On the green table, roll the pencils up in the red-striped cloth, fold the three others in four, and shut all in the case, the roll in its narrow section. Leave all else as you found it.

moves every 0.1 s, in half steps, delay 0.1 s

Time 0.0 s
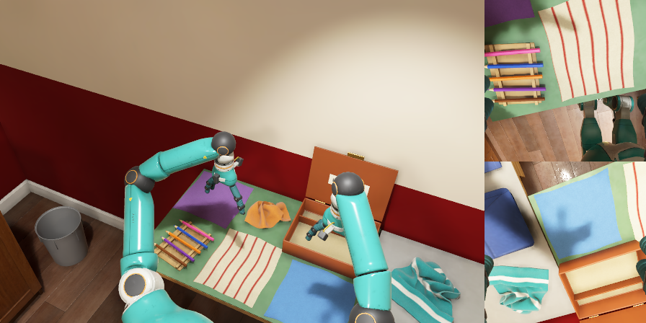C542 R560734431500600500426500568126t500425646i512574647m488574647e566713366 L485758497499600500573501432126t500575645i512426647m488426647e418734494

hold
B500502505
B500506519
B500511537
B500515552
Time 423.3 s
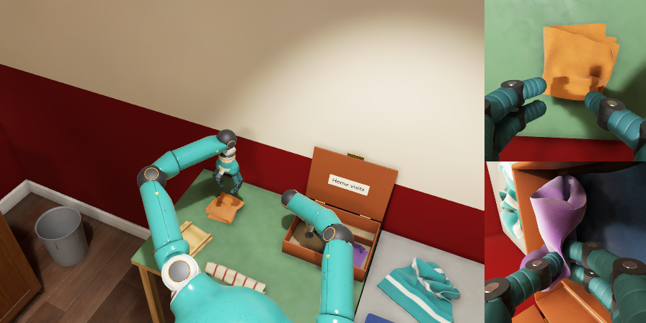C542 R585812499575557468448582525000t500490645i512505647m488506646e567755452 L485795548500600500410500543033t500526645i512475646m488475646e425741503

R484512507
R488510505
R493506504
hold
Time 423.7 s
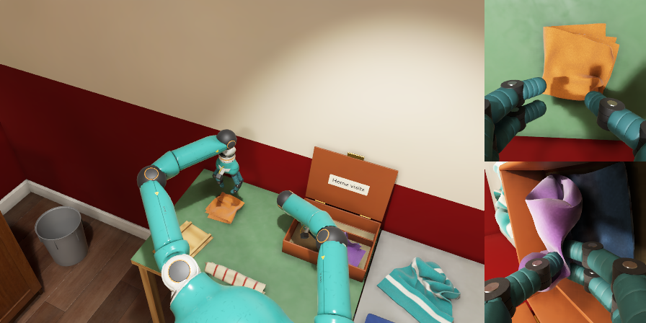C542 R582814500575557468448582525000t500490645i512505647m488506646e564758453 L485795548500600500410500543033t500526645i512475646m488475646e425741503

hold
R500500500
hold
Rm500488495
Rt500511495i500494496m500494497
Rt500498499i500506499m500506500
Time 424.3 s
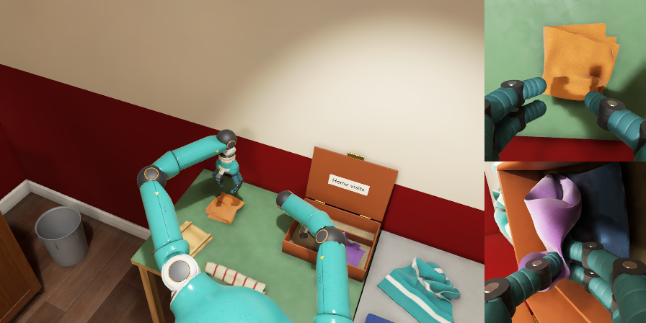C542 R582814501576557468448582525000t500490645i512505647m488506646e564758453 L485795548500600500410500543033t500526645i512475646m488475646e425741503

Rt500489500i500515500m500514501
Rt500487500i500516500m500515500
Rt500489501m500512501
Rt500495500i500506500m500506500
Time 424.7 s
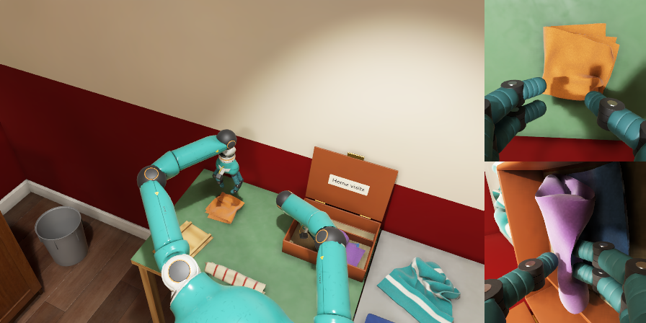C542 R582814501576557468448582525021t500480645i512518646m488518646e564758453 L485795548500600500410500543033t500526645i512475646m488475646e425741503

Rt500499500i500501500m500502500
hold
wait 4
R495500503500500502500
R490498506501500504500
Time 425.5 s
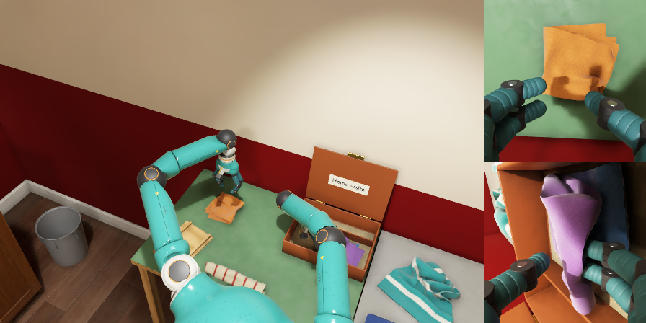C542 R582814501575558468448582525026t500478645i512521646m488521646e564758453 L485795548500600500410500543033t500526645i512475646m488475646e425741503

R484494507503500507500
R482490508504500507500
R479488509504500509500
R479488509505500512500
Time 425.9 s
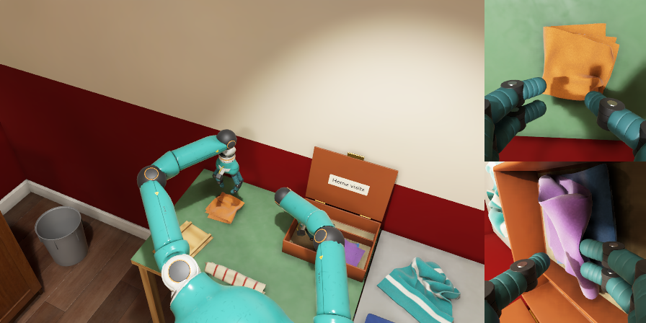C542 R578812503572563470443578527026t500478645i512521646m488521646e562757453 L485795548500600500410500543033t500526645i512475646m488475646e425741503

R481488510505500512500
R486490509504500509500e494490499
R488494507503500507500e493490496
R491496504503500505500
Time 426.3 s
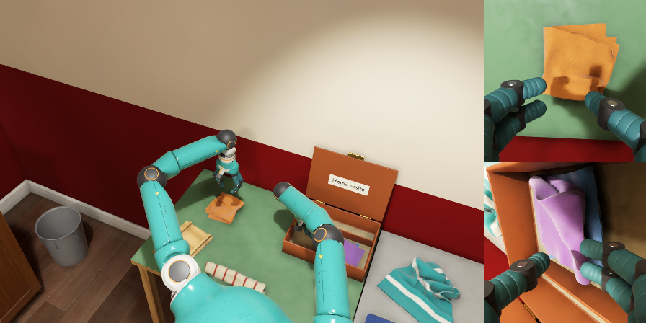C542 R574811504567569472438573529026t500478645i512521646m488521646e561755453 L485795548500600500410500543033t500526645i512475646m488475646e425741503

R496498501
hold
R500500500
hold
Li500499500
Lt500507502i500493502m500493502
Lt500522505i500478504m500479504
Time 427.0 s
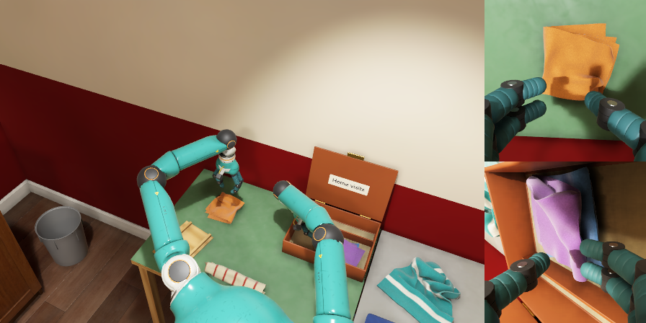C542 R573810505567569473437572530026t500478645i512521646m488521646e562754453 L485795548500600500410500543036t500527646i512474647m488474647e425741503

Lt500537503i500461502m500461502
Lt500541499i500460499m500460499
Lt500527496i500474497m500473497
Lt500514496i500485496m500484496
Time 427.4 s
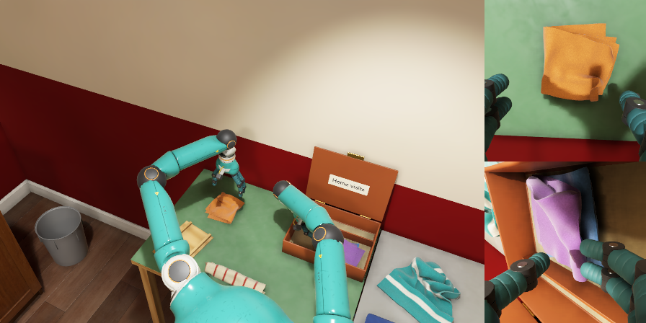C542 R573810505567569473437572530026t500478645i512521646m488521646e562754453 L485795548500600500410500543119t500569648i512433649m488433649e425741503

Lt500507497i500493498m500493498
hold
hold
L502504499t500495500i500504500m500504500
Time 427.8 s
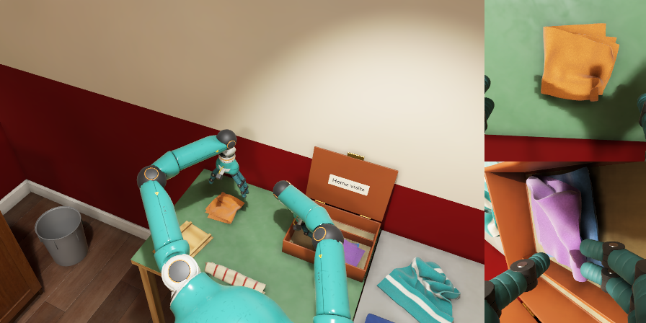C542 R573810505567569473437572530026t500478645i512521646m488521646e562754453 L485795548500600500410500543126t500576645i512426647m488426647e425741503

L504508499501500504500t500487500i500512500m500512500
L507514497503500507500m500512500
L509516496503500507500t500490500i500511500m500511500
L509518496504500507500t500493500i500511500m500511500
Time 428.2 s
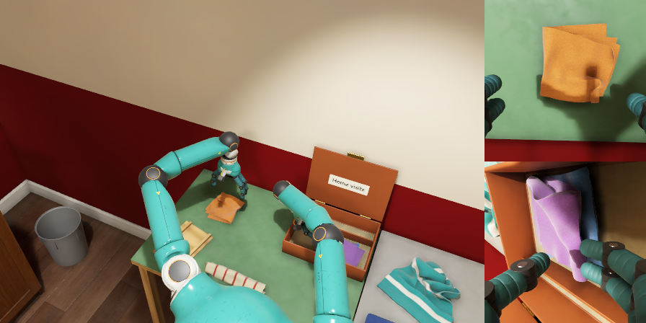C542 R573810505567569473437572530026t500478645i512521646m488521646e562754453 L486798548496600502410496543107t500563646i512438647m488439647e427741503

L509518498504500507500t500494500i500511500m500511500
L509518498504500507500t500494500i500511500m500511500
L511518496504500509500t500494500i500511500m500511500
L511518496504500509500t500493500i500511500m500511500
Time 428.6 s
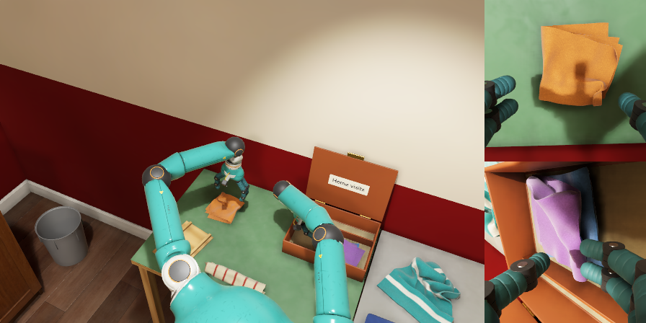C542 R573810505567569473437572530026t500478645i512521646m488521646e562754453 L488802547490599505410489543087t500555646i512451647m488452647e430742505

L509518496504498507500t500492500i500511500m500511500
L509518496503500507500t500491500i500512500m500512500
L509518498502500509500t500491500i500512500m500512500
L509518498504500509500t500491500i500512500m500512500
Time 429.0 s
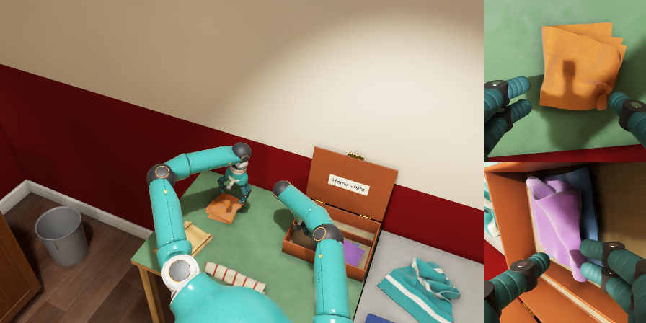C542 R573810505567569473437572530026t500478645i512521646m488521646e562754453 L490806546484598507411482542063t500546646i512465647m488465647e434742506

L509518496504500507500t500492500i500512500m500512500
L507518496504500507500t500489500i500513500m500513500
L507520497504500507500t500488500i500511500m500506500
L507520497504500507500t500488500i500506500m500506500
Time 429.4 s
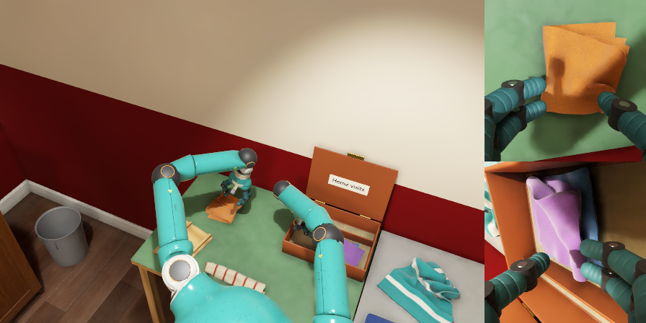C542 R573810505567569473437572530026t500478645i512521646m488521646e562754453 L491810546478597511412476542038t500534646i512479647m488478647e437743507

L506520499503500507500t500487499i500504499m500504499
L504520499501500506500t500496499m500502499
L504520499501500504500t500495498i500505498m500506498e512496501
L502518499501500502500t500497500i500501500m500501500e510500502
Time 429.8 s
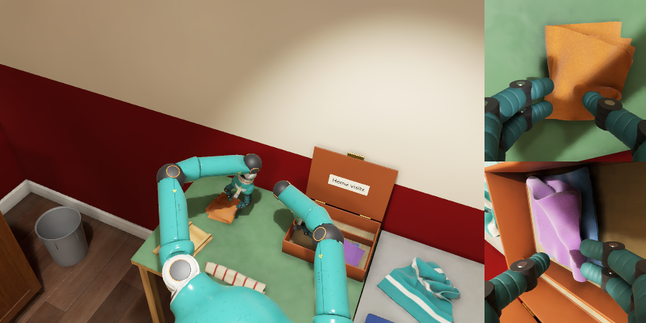C542 R573810505567569473437572530026t500478645i512521646m488521646e562754453 L492814545474596512414471541024t500524645i512483646m488482646e440743508

L502518499501500502500e508502502
L502522500501500502500t500497501e507508504
L502520500t500499500i500501500m500501500
L500520500501500502500t500493498i500505499m500506499
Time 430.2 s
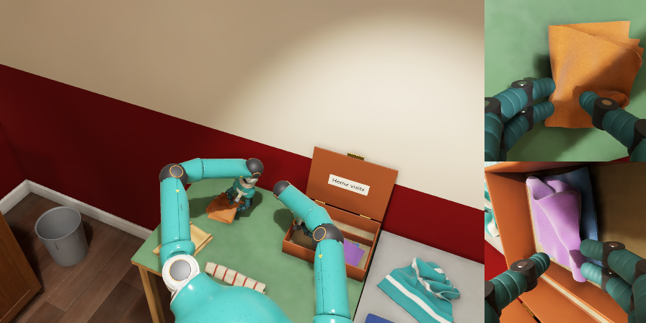C542 R573810505567569473437572530026t500478645i512521646m488521646e562754453 L493818545472595513414469541020t500521645i512483646m488483646e442745509

L500520500t500498500i500499500m500499500
L500520500501500502500t500496499i500502499m500502499
L500520500501500502500t500501501i500497501m500497501
L502518500501500502500t500501501
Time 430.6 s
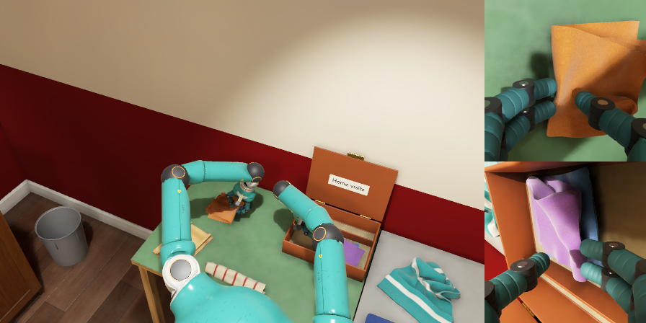C542 R573810505567569473437572530026t500478645i512521646m488521646e562754453 L493823545470595514415467541015t500517645i512485646m488485646e443746509

L502516500501500502500
L500512500
L500508500
L500504502
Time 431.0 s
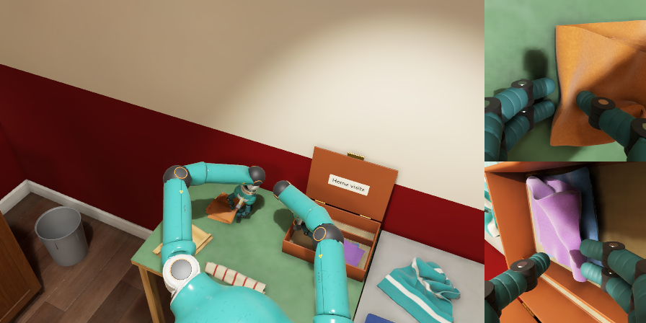C542 R573810505567569473437572530026t500478645i512521646m488521646e562754453 L493826545469594514415466540018t500519646i512483647m488483647e444747510

hold
L500500500
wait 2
Lt500495500i500505500m500505500
L498500501
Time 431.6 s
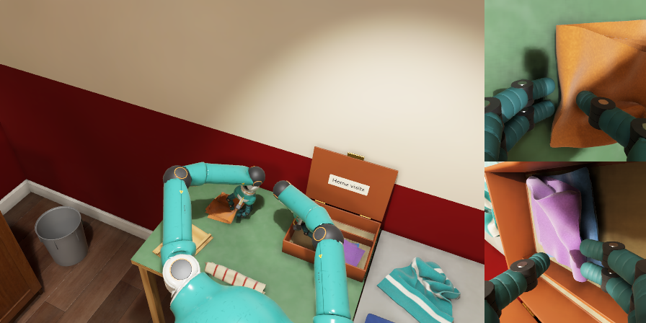C542 R573810505567569473437572530026t500478645i512521646m488521646e562754453 L493826545469594515415466540017t500518646i512483647m488483647e444748510

L495502503t500495500i500506500m500506500
L495502503t500495500i500506500m500506500
L496500501t500495500i500506500m500506500
Lt500495500i500506500m500506500
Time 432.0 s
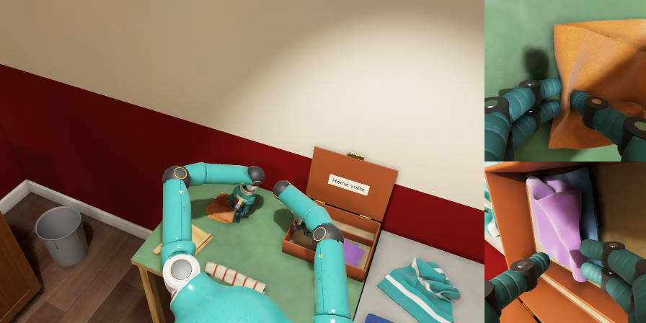C542 R573810505567569473437572530026t500478645i512521646m488521646e562754453 L492826546469594514415466540003t500511646i512490647m488490647e444748510

L498500501t500495500i500506500m500506500
Lt500494500i500506500m500506500
L500500500t500494499i500507499m500507499
Lt500495498i500505498m500505498
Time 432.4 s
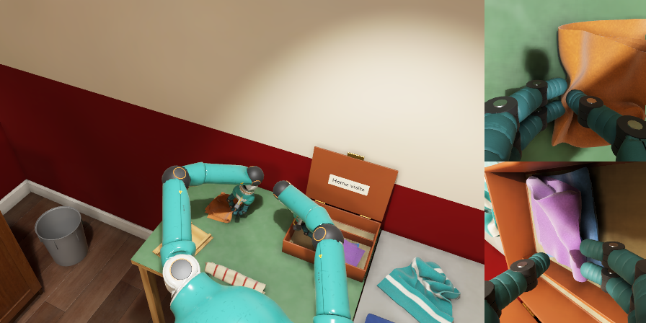C542 R573810505567569473437572530026t500478645i512521646m488521646e562754453 L492826546469594515415466540000t500509647i512494648m488494648e443748510

Lt500488494i500510495m500510495
Lt500482491i500514493m500514493
Lt500480491i500516493m500515493
Lt500481491
Li500515493
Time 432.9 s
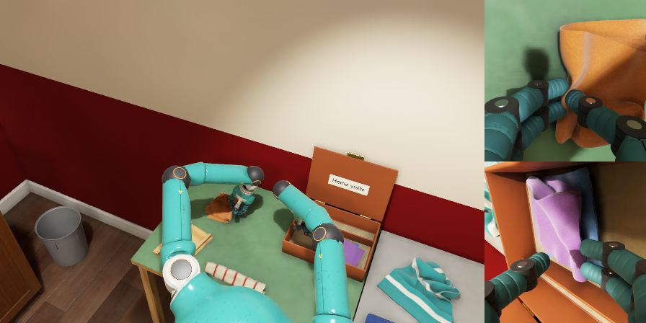C542 R573810505567569473437572530026t500478645i512521646m488521646e562754453 L492826546469594515415466540000t500508647i512495648m488495648e443748510

hold
hold
L498492501499500498500
L496480501497500495500
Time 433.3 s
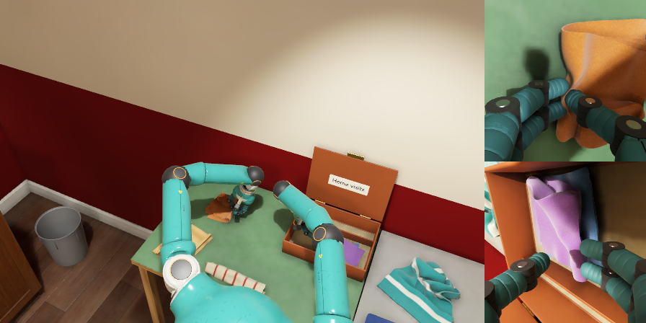C542 R573810505567569473437572530026t500478645i512521646m488521646e562754453 L492826546470594514415466541000t500508647i512495648m488495648e443747510

L493466503496500491500
L491456502495500488500
L489452504495500488500
L489452504495500488500
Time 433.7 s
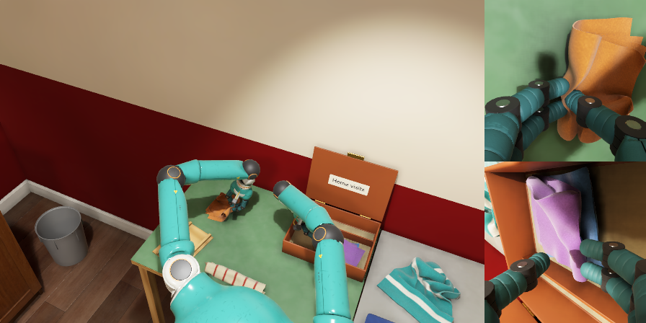C542 R573810505567569473437572530026t500478645i512521646m488521646e562754453 L490818546476597511413474541000t500508647i512495648m488495648e437745508

L489452504493500486500
L487452503493500486500
L485452503495500488500e475482486
L489450502495500488500
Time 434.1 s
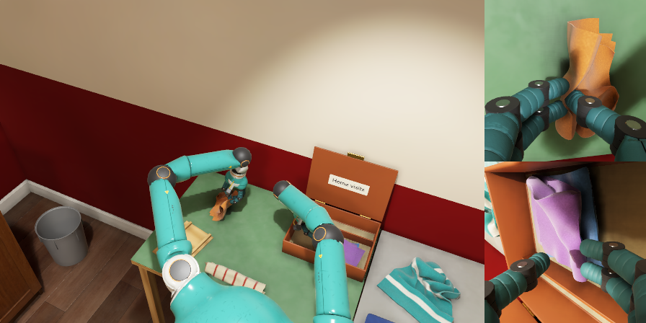C542 R573810505567569473437572530026t500478645i512521646m488521646e562754453 L488807547486599507411485542000t500508647i512495648m488495648e431742505

L492450500494500490500
L492452500496500493500
L496452499496500493500
L499452496496500493500
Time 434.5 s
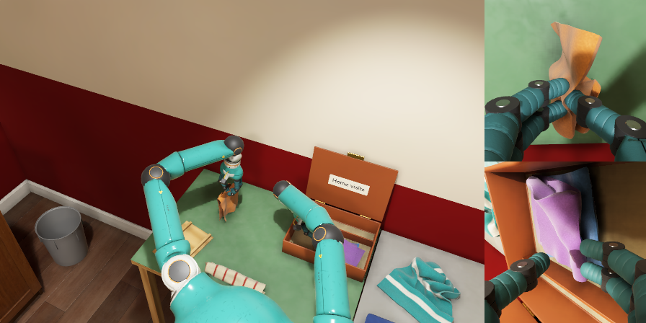C542 R573810505567569473437572530026t500478645i512521646m488521646e562754453 L486797547493600503410492543000t500508647i512495648m488495648e428740503

L499452496497500495500
L499452496499500496500
L501456496497500495500
L501460496497500495500
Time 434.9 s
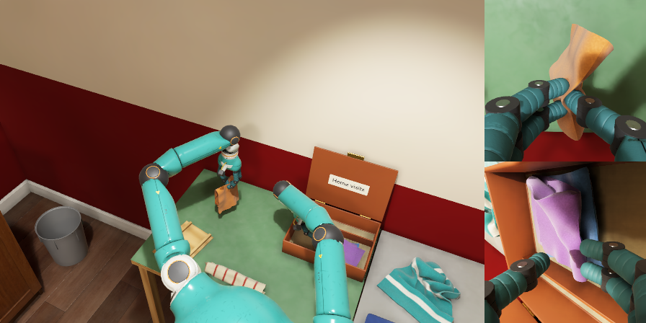C542 R573810505567569473437572530026t500478645i512521646m488521646e562754453 L486786546498600501410497543000t500508647i512495648m488495648e427738502

L501470496
L500480498500500498500
hold
hold
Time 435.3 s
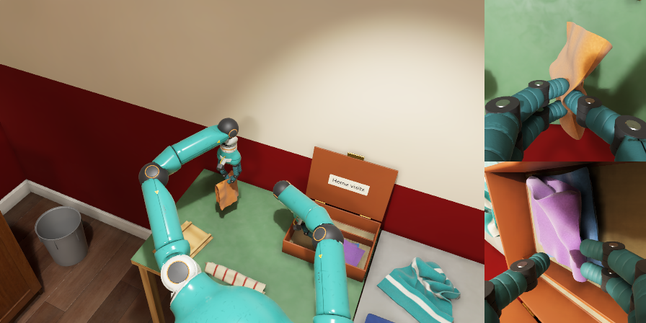C542 R573810505567569473437572530026t500478645i512521646m488521646e562754453 L487780546500600500410500543000t500508647i512495648m488495648e427737502

L500500500
hold
hold
hold
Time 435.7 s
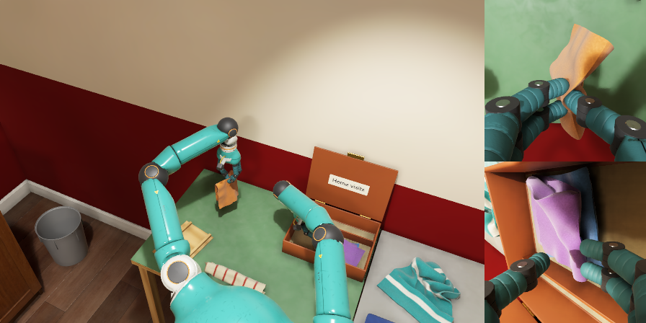C542 R573810505567569473437572530026t500478645i512521646m488521646e562754453 L486780546500600500410500543000t500508647i512495648m488495648e427737502

hold
hold
hold
hold
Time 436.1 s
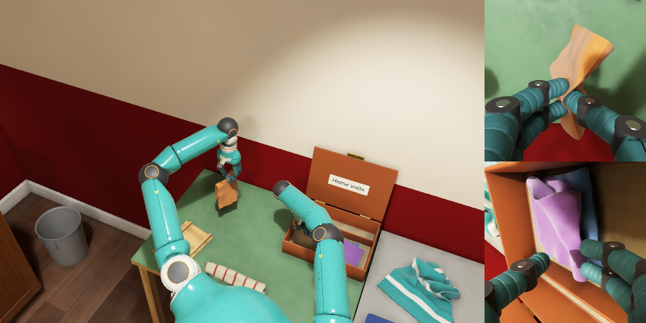C542 R573810505567569473437572530026t500478645i512521646m488521646e562754453 L486780546500600500410500543000t500508647i512495648m488495648e427737502

hold
hold
hold
hold
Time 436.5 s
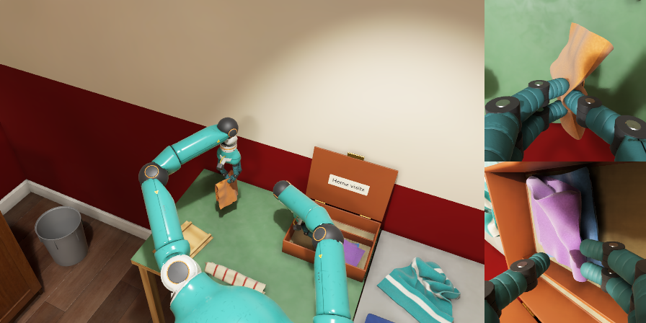C542 R573810505567569473437572530026t500478645i512521646m488521646e562754453 L486780546500600500410500543000t500508647i512495648m488495648e427737502

hold
hold
R500498500500500502500
R498488500503500507500 L502500500
R496476499507500514500 L506498499
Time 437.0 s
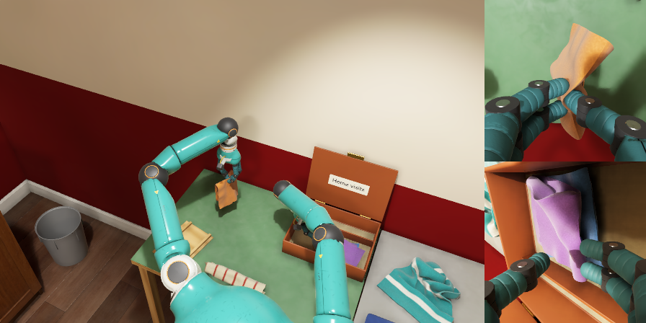C542 R573809505565571473436570530026t500478645i512521646m488521646e563753453 L487780546500600500410500543000t500508647i512495648m488495648e427737502

R496466491509500521500 L514498495502500499500
R496458481510498527500 L521498491
R495460468509494531500 L526498488502500499500
R498468458505490530500 L530498487504500501500
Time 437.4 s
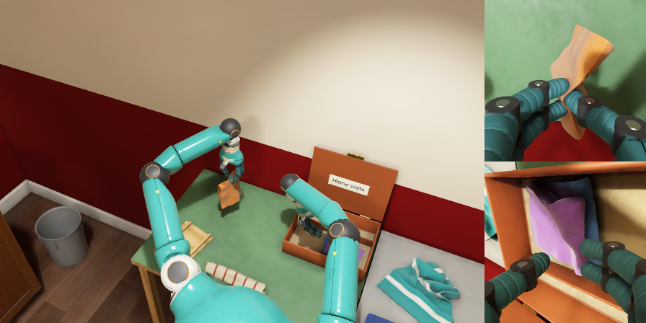C542 R572802501551584480423555533026t500478645i512521646m488521646e576741447 L491780544501600502410500543000t500508647i512495648m488495648e429736502

R500472449505486530500e582450448 L532500485
R499474442505486532500 L535500484502500500500
R500472440503486531500 L537500482502500500500e522486501
R500474440503486531500 L539500483504500501500
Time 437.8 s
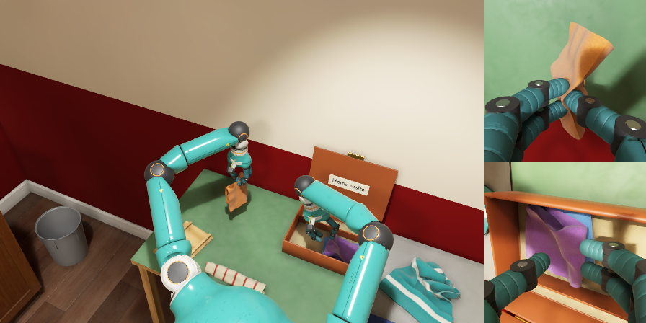C542 R571796489533594488410535525026t500478645i512521646m488521646e594733435 L498780541500600504410498543000t500508647i512495648m488495648e433734503

R500478440503484531500 L541500483504500501500
R498484438501482529500 L543500481504500501500
R497490436501478521500 L553502476504500501500
R495496435501472515500e546498445 L562502472503500503500
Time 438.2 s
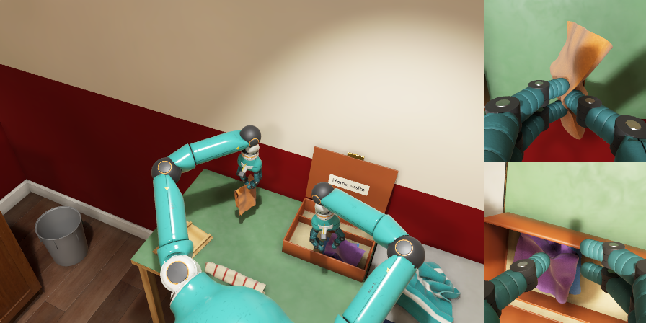C542 R570792476515599494402515512026t500478645i512521646m488521646e609731421 L508780536499600507410496543000t500508647i512495648m488495648e440732503

R493502433501468513500e540498446 L567504469503500503500
R493504433502468511500 L569504469504500501500
R493504433502468511500 L567504469506500501500
R493504433500468510500 L567506469505500503500
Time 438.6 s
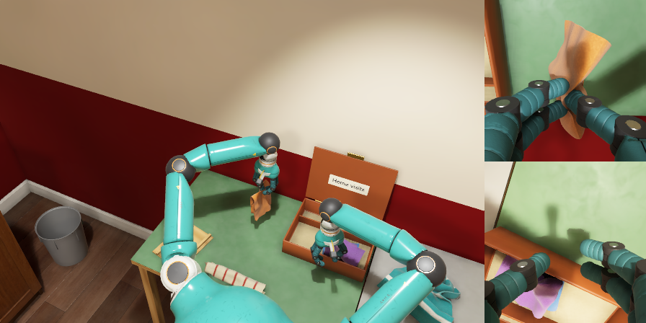C542 R569793461507600499401507488026t500478645i512521646m488521646e617732409 L523781530497599511410493543000t500508647i512495648m488495648e452731504

R494506437500470510500 L563506470
R494504445500474510500 L555506474504500501500e549490491
R495502460500482508500 L541504481
R496502472501488504500 L528502486502500500500
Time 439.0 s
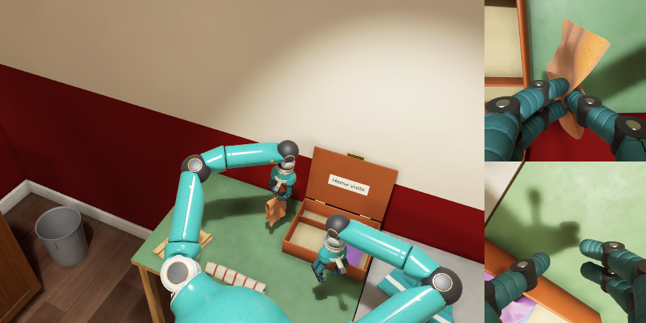C542 R568794449501600500405501469026t500478645i512521646m488521646e623734400 L535782524495599513410490542000t500508647i512495648m488495648e463729502

R497502487500494502500 L516508492501500502500
L512514495
R500500500 L516522493503500505500
L523526491503500507500
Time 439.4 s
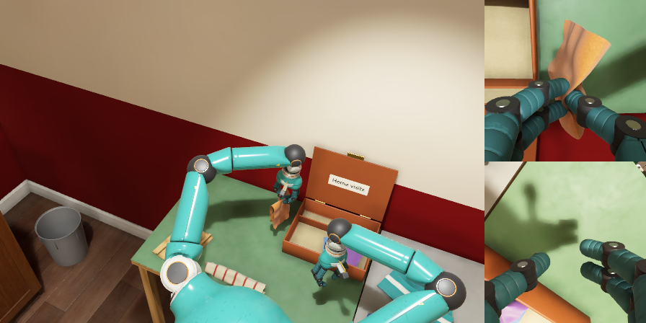C542 R567794448500600500406500467026t500478645i512521646m488521646e624735398 L538785522493599515410487542000t500508647i512495648m488495648e468730502

L528524486504500509500
L532520485506500510500
L535512484506500510500
L537508482504500511500
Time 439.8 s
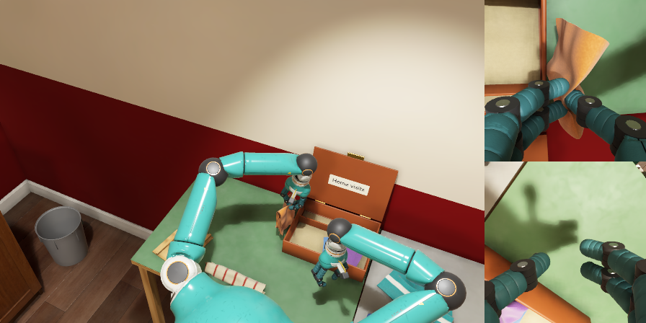C542 R567794447500600500406500467026t500478645i512521646m488521646e624735398 L545789519486597518411479542000t500508647i512495648m488495648e478731500

L537508482505500512500
L537512482505500512500
L537512482505500512500
L535514484505500512500
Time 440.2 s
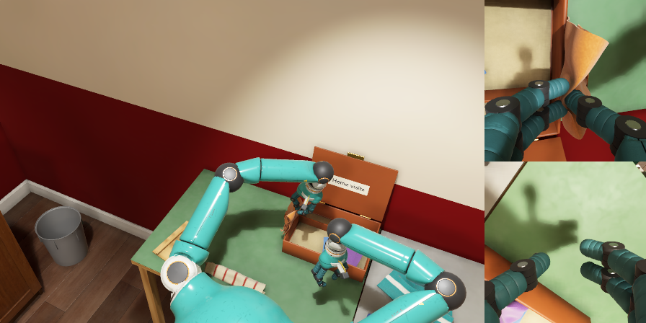C542 R567794447500600500406500467026t500478645i512521646m488521646e623735398 L553791515477595522414470541000t500508647i512495648m488495648e491733495

L535518484506502510500
L532522485506502508500
L530526485506500508500
L528528486506500508500
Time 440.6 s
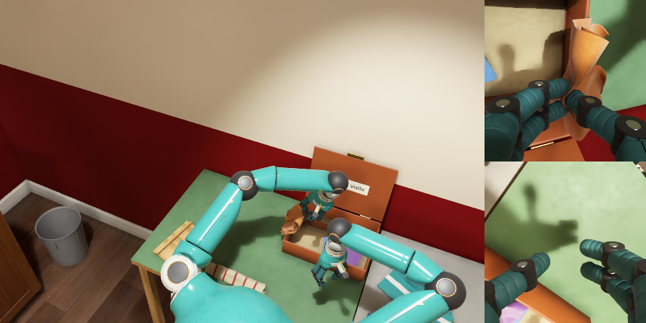C542 R567794447500600500406500467026t500478645i512521646m488521646e623734398 L560796512471592526416462540000t500508647i512495648m488495648e502737490

L527528488505502505500
L525530489503502503500
L521530491504500501500
L516528492504500501500
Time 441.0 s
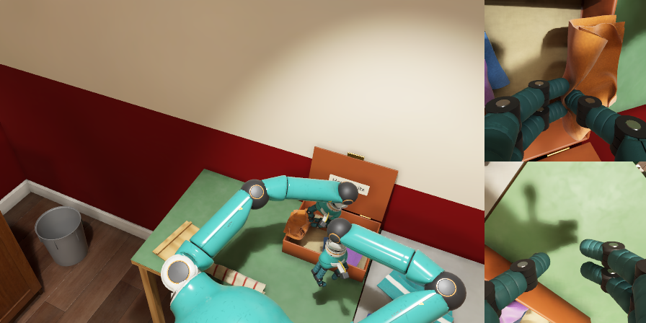C542 R567794447500600500406500467026t500478645i512521646m488521646e623735398 L565802510468590529418459539000t500508647i512495648m488495648e509742486

L512520495
L507514496
L502508499
hold
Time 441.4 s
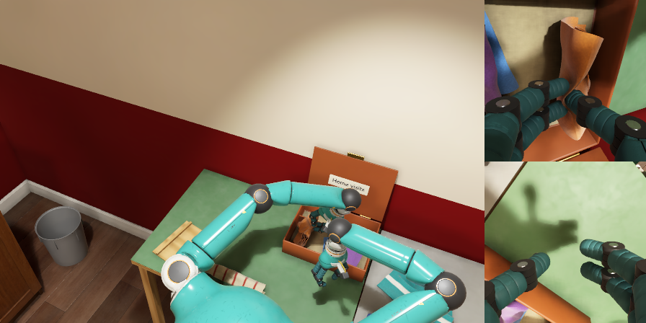C542 R567794447500600500406500467026t500478645i512521646m488521646e624735398 L567806509468590530418458539000t500508647i512495648m488495648e511744485

L500500500
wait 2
L505502497
L507506496
L510512492498500501500
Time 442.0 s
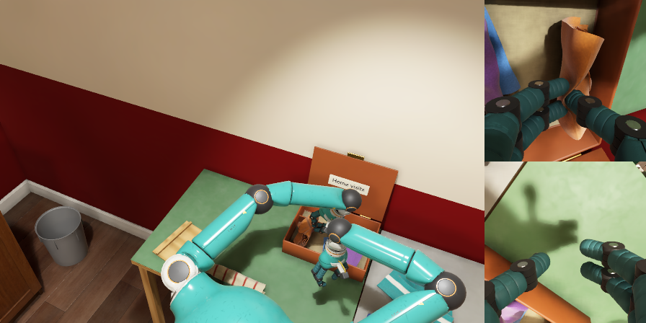C542 R567794447500600500406500467026t500478645i512521646m488521646e624735398 L567806508468590530418458539000t500508647i512495648m488495648e512744484

L514514491
L517514490496498499500
L515514489
L514516491496500499500
